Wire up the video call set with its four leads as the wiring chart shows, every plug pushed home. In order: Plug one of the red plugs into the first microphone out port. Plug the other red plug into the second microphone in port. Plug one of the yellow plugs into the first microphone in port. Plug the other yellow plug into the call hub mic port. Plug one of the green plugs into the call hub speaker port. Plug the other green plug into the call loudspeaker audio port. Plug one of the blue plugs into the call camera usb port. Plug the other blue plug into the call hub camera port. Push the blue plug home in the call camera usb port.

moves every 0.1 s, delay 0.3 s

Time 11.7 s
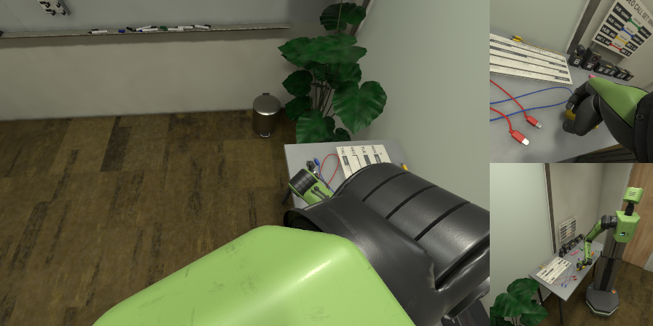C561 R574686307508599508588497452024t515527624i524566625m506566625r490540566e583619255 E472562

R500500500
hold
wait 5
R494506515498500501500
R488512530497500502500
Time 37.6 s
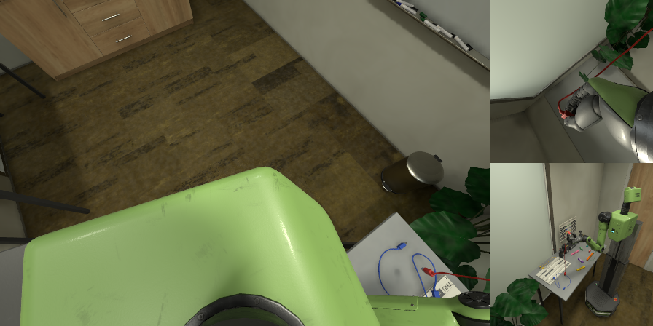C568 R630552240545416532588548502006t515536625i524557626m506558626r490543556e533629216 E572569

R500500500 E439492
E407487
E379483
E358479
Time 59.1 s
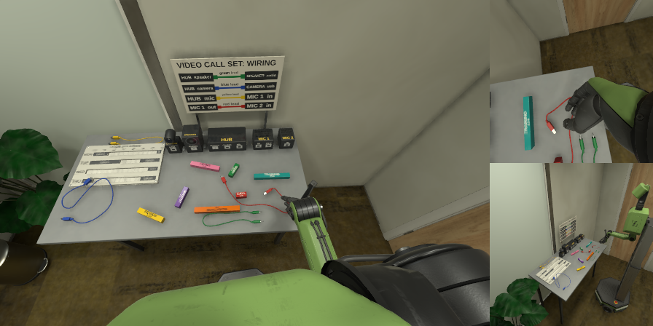C556 R544683329454563562569570480015t515532625i523562626m506561625r490540566e561630230 E491557

hold
hold
B503500504
B510500515
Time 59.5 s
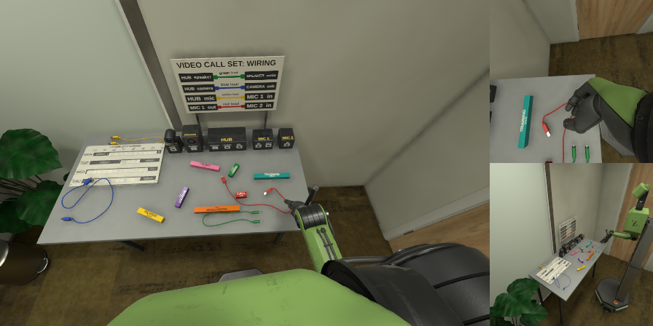C556 R546683327452564561573567487015t515532625i523562626m506561625r490540566e562629228 E491557

B521501532
R498501503 B531501548
B539502559
R498501504 B543503566
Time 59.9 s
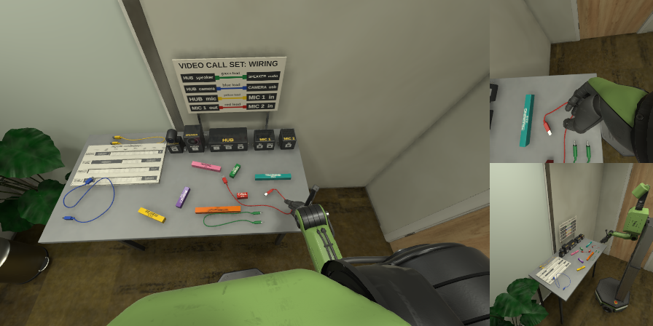C556 R545683328452563561573567487015t515532625i523562626m506561625r490540566e561629233 E491557

B544503568
B542502563
B537502555
B529501545
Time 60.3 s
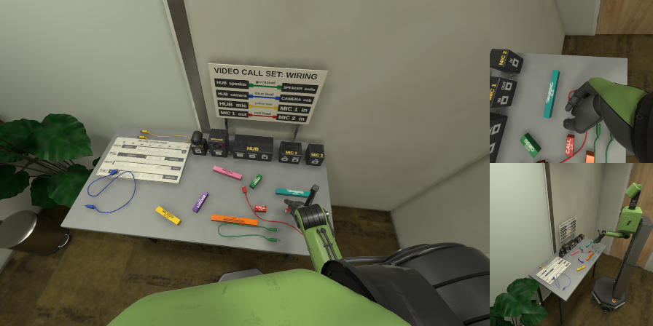C557 R545683327452563561573567487015t515532625i523562626m506561625r490540566e561629232 E491557

B520501530
B509500514
R501499496 B502500510
B499500519
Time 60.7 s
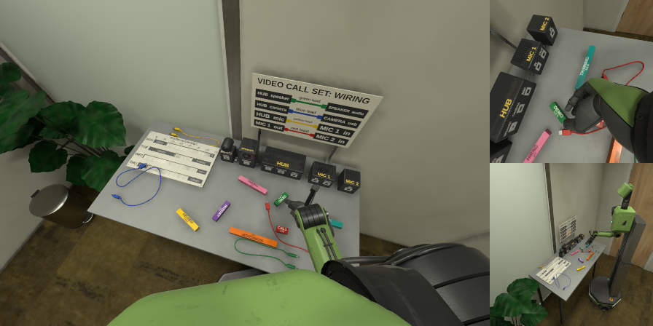C557 R546683327452564560573567486015t515532625i523562626m506561625r490540566e562629229 E491557

R500499499 B499500536
B500500550
B500500561
B500500568
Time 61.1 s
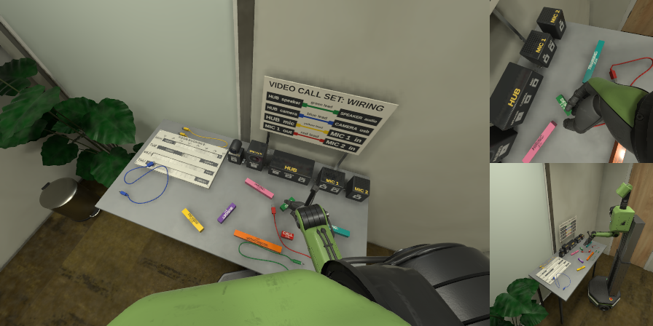C556 R545683327452563561573567487015t515532625i523562626m506561625r490540566e562629230 E491557

R499500499 B500500571
B500500571
B500500566
B500500558
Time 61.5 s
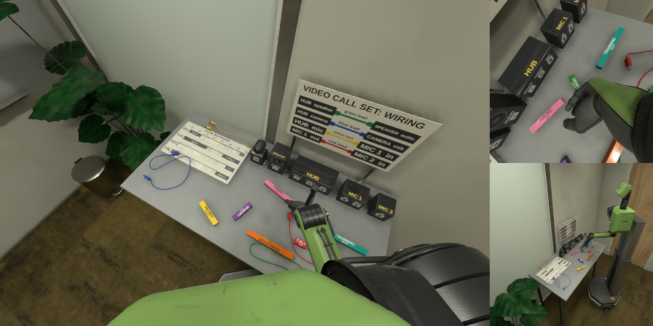C557 R545683327452564561573567487015t515532625i523562626m506561625r490540566e562629230 E491557

B500500547
B500500534
B500500518
R501499499
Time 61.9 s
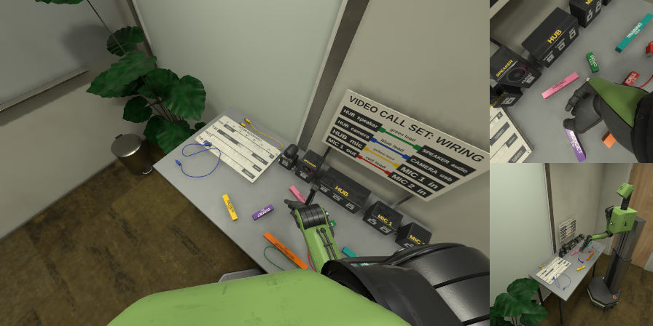C556 R545683327452564561573567487015t515532625i523562626m506561625r490540566e562629229 E491557

hold
hold
hold
hold
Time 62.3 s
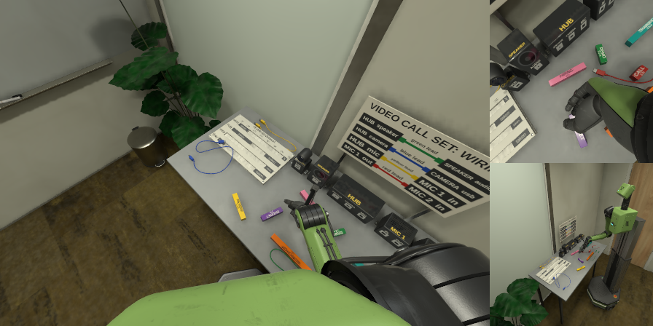C556 R546683327452564561573567487015t515532625i523562626m506561625r490540566e562629229 E491557

R509501493502494496500
R518501486503488491500
R523501483503485490500
R523501483503485490500
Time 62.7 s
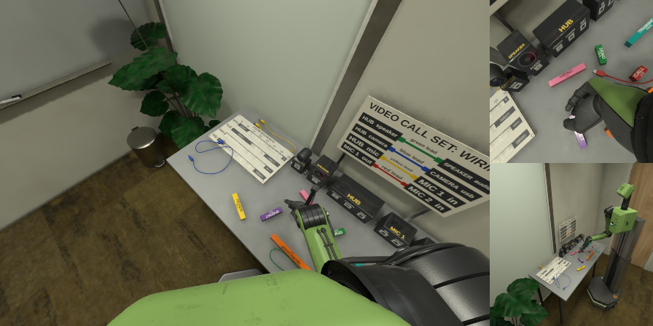C556 R546683327452564561573567488015t515532625i523562626m506561625r490540566e564628227 E491557

R522501484502485490500
R522501485501486490500
R522501484501486490500
R522500484500485490500
